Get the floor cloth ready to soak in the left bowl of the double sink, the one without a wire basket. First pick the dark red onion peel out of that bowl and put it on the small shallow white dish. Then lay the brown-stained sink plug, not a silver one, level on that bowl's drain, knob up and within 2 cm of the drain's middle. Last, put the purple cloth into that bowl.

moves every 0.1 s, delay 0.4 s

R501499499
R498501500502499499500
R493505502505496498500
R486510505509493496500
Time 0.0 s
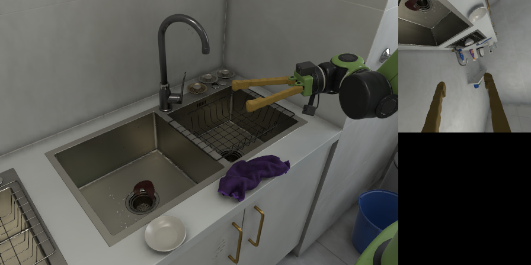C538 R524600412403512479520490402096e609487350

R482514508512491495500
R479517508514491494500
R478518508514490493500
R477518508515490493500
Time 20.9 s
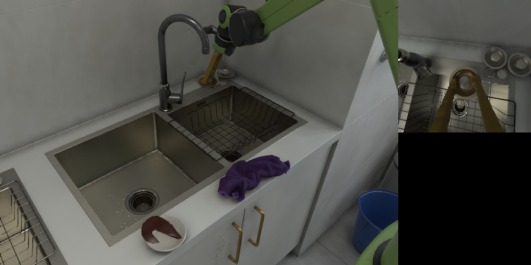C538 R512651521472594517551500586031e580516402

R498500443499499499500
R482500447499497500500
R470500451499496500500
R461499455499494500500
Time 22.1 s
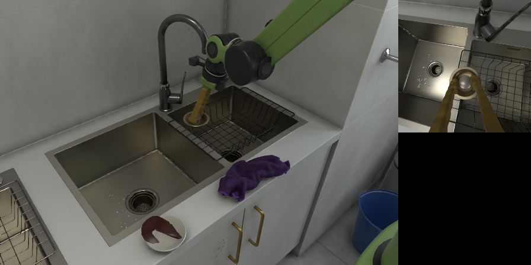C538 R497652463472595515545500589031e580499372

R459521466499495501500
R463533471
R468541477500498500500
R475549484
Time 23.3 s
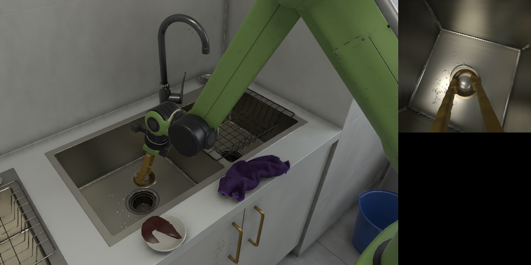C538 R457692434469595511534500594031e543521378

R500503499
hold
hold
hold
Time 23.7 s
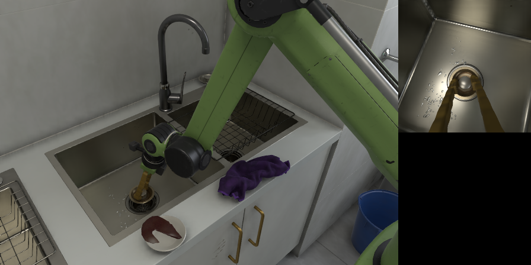C538 R454707433470595512536500593031e533534383

R500505499
R501512498
R501514498
R501511498
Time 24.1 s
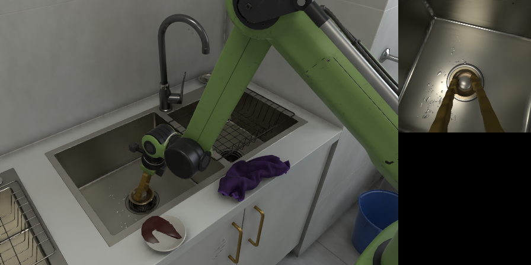C538 R454707433470595512536500593031e532535384

R500510499
R500509500500500499510
R501505500
hold
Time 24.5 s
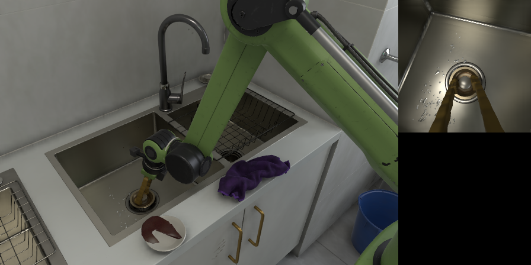C538 R454712433470595512536500593031e530538385

hold
R500499499
hold
hold
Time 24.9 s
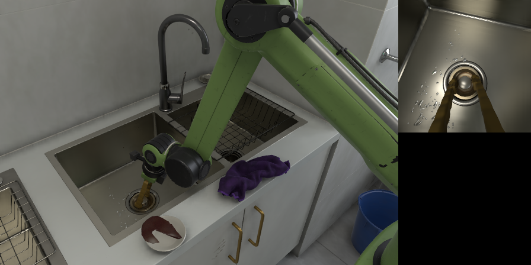C538 R454715433470595512536500593040e528542386

hold
R500487500
R501473500500501500539
R503457499500505500500
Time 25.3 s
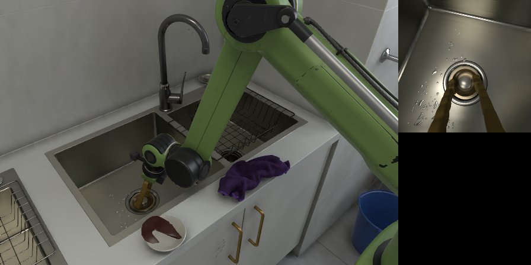C538 R454715433470595512536500593041e528542386

R506449499501508500500
R509445498502512501500
R512444498502516502500
R514444498502518502500
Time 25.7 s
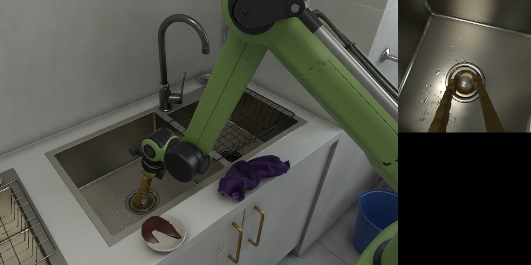C538 R454708433471595512537500593041e530538384

R515443498502519501500
R517444497503519501500
R519449497503519501500
R523455496503519502500
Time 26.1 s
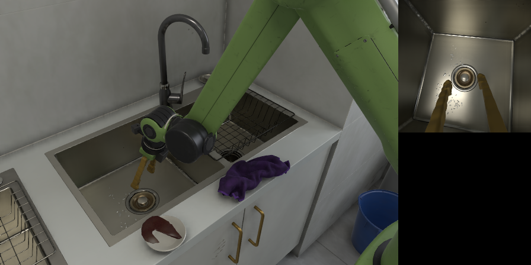C538 R458686432473594519554499584070e542521375

R527460495502519502500
R532467494502519501500
R535473494502520501500
R539480493503520501500
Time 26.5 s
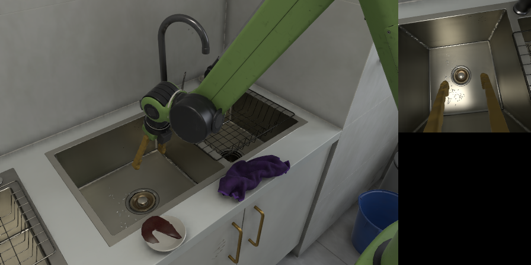C538 R466664431478593528575497567080e556506363

R542485492503519501500
R545490491502519500500
R547494491502519500500
R548498491502519500500
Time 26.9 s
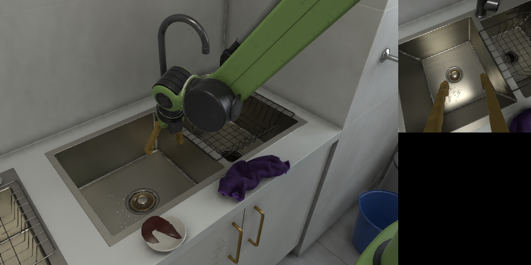C538 R479652429485592536590498543080e570496354

R549499490502519500500
R548499490501520500500
R548499490501520500500
R547499491502520500500
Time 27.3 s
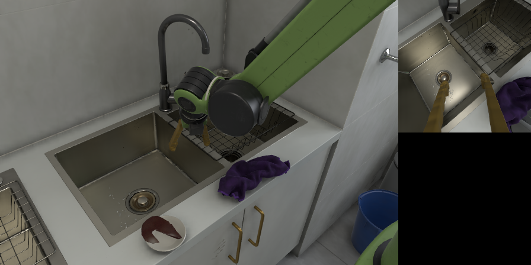C538 R498648425495591542598498517080e580492348

R546499491502519500500
R543499491501518499500
R540499492501517499500
R531499493501514499500
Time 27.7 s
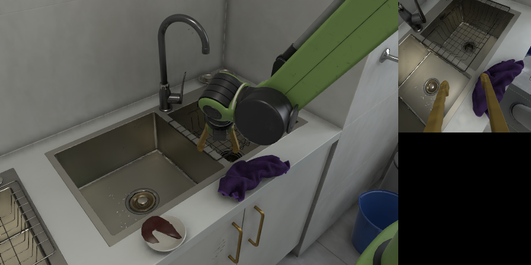C538 R515648422504590544600499493080e588489344

R521498495501510500500
R510499497
R504499499500502499500
hold
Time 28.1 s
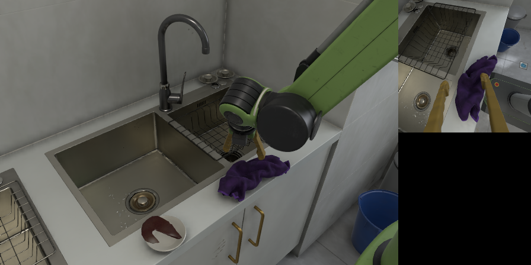C538 R535649418516589543594500465080e593487341

hold
R500508500
R500517500
R499523501
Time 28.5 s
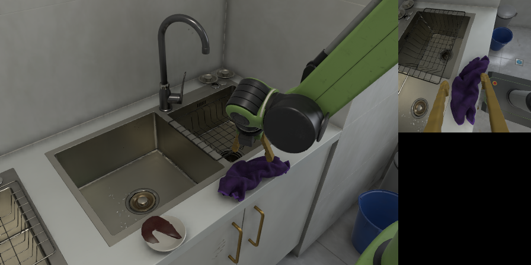C538 R539649417519589543591500459080e595487340

R500523500
R500523500
R500521500
R501517499
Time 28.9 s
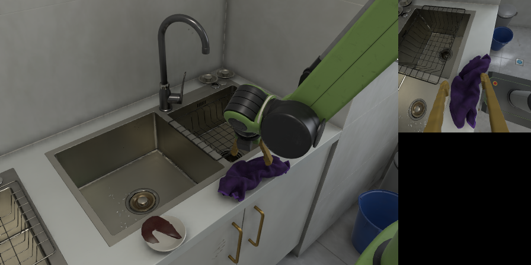C538 R538653418519588543591500459080e591488343

R501514499
R501508499
hold
hold
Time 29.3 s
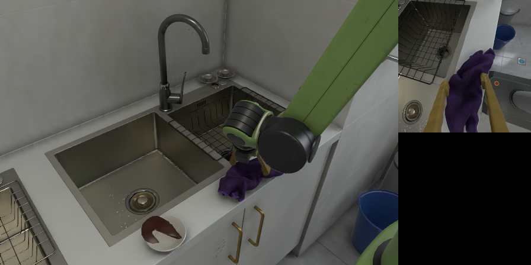C538 R538663418519588543591500459080e579493351

R501499499499501501490
R500499499500501501490
R500499499500500500490
R500499499500500500490
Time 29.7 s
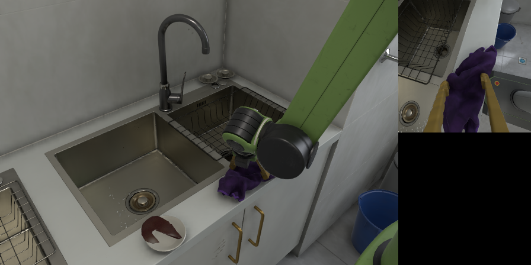C538 R538666418519588543591500459080e574495355

R501499500500500500490
R501498499500500500490
R500499499500500500490
R500499499500500500490
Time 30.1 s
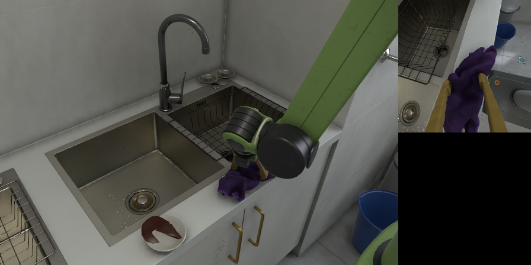C538 R538666418519589542591500458070e575495355

R500499500500500500490
R501499499500500500490
R501499499500500500490
R500499499500500500490
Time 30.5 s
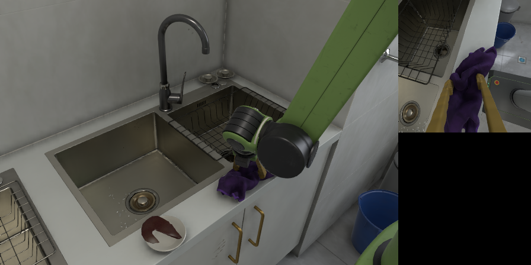C538 R538666418519589542591500458058e575495354

R500499500500500500490
R500499500500500500490
R501499499500500500490
R501499499500500500490
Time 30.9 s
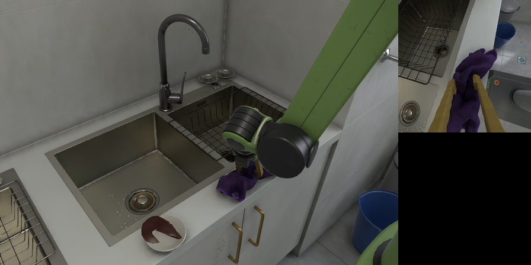C538 R538666418519589542591500458037e575495355

R500499499501500500490
R500499500501500500491
R500499499500500500492
R501499499500500500493
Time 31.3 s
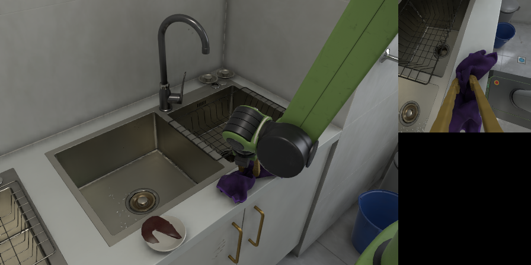C538 R539666418519589542591500458020e575495355

R501499499500500500493
R500499499500500501494
hold
R501499499500500500500
